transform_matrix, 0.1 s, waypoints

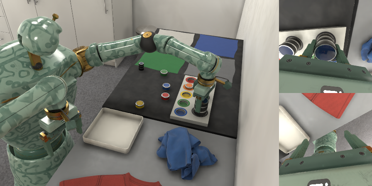R 451 -112 913, 0 0 -100, 0 -100 0, 110. L 695 407 834, 0 0 -100, 1 -100 0, 56. Base. Camera 994 -426 1553, -48 63 -61, 80 60 0
right matrix: 1.000 0.000 -0.001 0.451 0.000 -1.000 0.000 -0.112 -0.001 0.000 -1.000 0.913; gripper: 0.110
left matrix: 1.000 0.007 -0.002 0.695 0.007 -1.000 0.000 0.407 -0.002 0.000 -1.000 0.834; gripper: 0.056
base: 0.000 0.000 0.000

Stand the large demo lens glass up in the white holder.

right matrix: 1.000 0.000 0.000 0.452 0.000 -1.000 0.000 -0.112 0.000 0.000 -1.000 0.914
left matrix: 1.000 0.000 -0.001 0.696 0.000 -1.000 0.000 0.407 -0.001 0.000 -1.000 0.833; gripper: 0.070
